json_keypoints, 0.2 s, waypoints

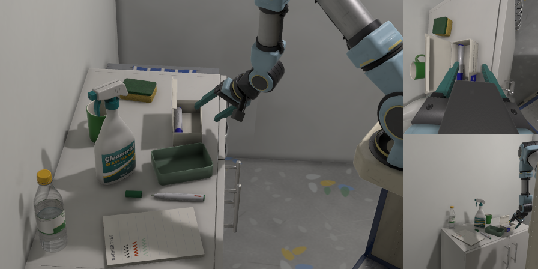R 84 -668 65, -1 -66 -75, -46 67 -59, 55. Camera 1284 134 1109, -65 -45 -61, -58 81 3
{"arm": {"points": [84.8, -588.7, 154.7, 101.1, -693.2, 86.8, 66.9, -643.0, 42.7]}}

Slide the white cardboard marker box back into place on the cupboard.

{"arm": {"points": [98.6, -603.1, 175.6, 105.5, -694.6, 94.9, 83.3, -662.8, 70.1]}}
